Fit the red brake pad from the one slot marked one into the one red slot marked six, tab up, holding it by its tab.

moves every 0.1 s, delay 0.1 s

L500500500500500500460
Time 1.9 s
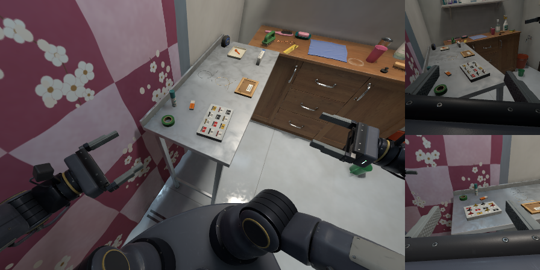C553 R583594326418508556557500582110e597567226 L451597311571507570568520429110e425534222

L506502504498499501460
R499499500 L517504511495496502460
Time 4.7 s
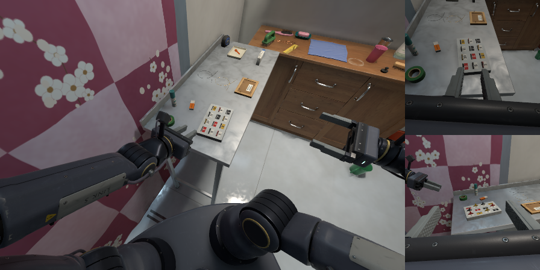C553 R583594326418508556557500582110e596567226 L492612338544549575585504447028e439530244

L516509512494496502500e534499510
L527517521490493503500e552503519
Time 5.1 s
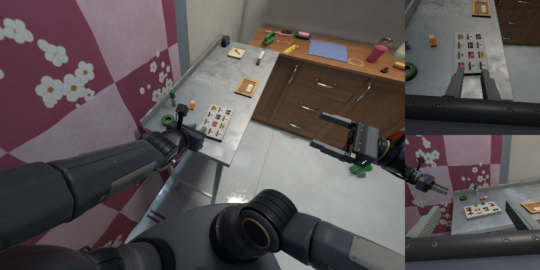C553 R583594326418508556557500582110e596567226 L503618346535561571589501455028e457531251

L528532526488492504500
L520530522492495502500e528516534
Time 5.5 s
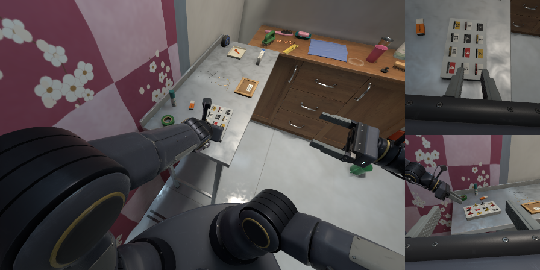C553 R583594325418508556557500582110e596567226 L512631356526571566593500463028e471538264

L503511505
L500504501
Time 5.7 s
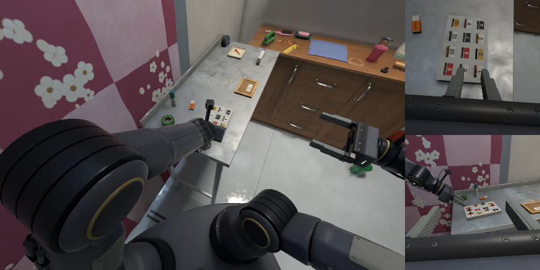C553 R583594325418508556557500582110e596567226 L513634357526571565593500463028e474539266

L499500500
hold
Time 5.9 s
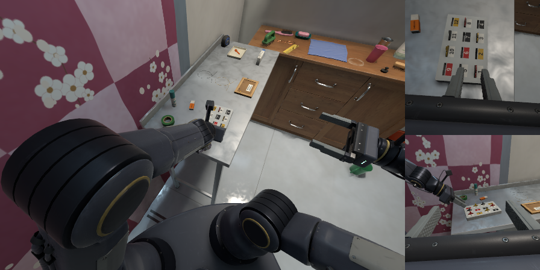C553 R583594325418508556557500582110e596567226 L513634357526571565593500463028e474539267

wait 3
L498499499
hold
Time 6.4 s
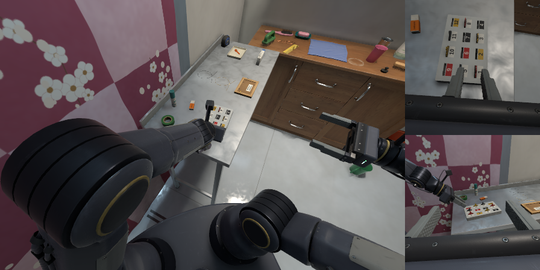C553 R583594325418508556557500582110e596567226 L513634357526571565593500463028e474539267

L499499499
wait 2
L503508502
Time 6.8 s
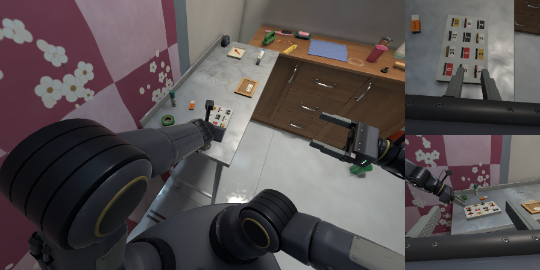C553 R583594326418508556557500582110e596567226 L513634357526571566593500463028e474539266

L507516504
L509521507
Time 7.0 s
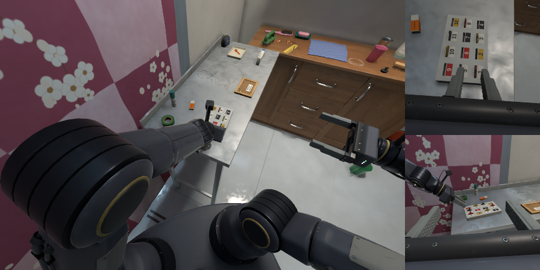C553 R583594326418508556557500582110e596567226 L514636358526571565593500463028e477541268

L509521509500500500500
L506517509
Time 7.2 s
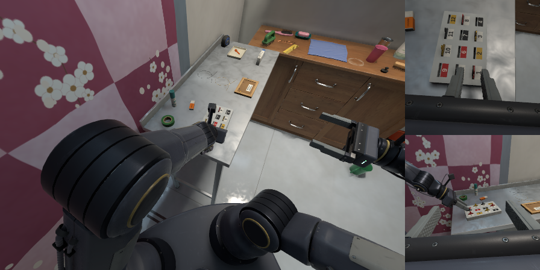C553 R583594326418508556557500582110e596567226 L516641360526571565593500463028e481544271

L504511507
L502506504
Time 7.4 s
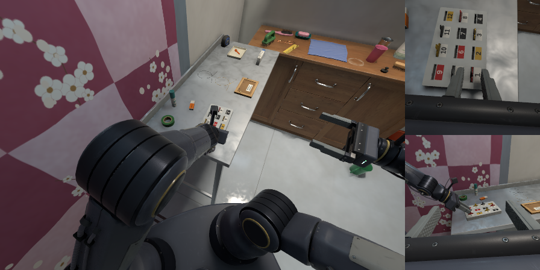C553 R583594325418508556557500582110e596567226 L518644362526571565593500463028e484547273

L501502502
hold
